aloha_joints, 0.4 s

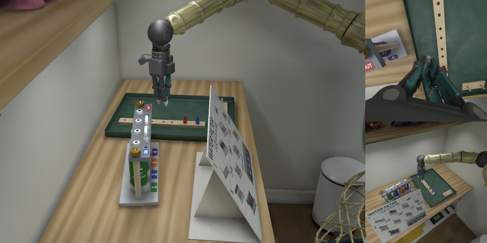R joints 115 36 56 84 -67 -75 72, 862 -240 969, 0 0 -100, -55 -83 0, 9. Torso joints 597. Base. Camera 814 1047 1557, -2 -88 -48, -100 2 0
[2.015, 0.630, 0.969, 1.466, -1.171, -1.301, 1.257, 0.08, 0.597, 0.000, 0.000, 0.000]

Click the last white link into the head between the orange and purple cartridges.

[2.044, 0.543, 0.979, 1.410, -1.110, -1.333, 1.576, 0.00, 0.597, 0.000, 0.000, 0.000]
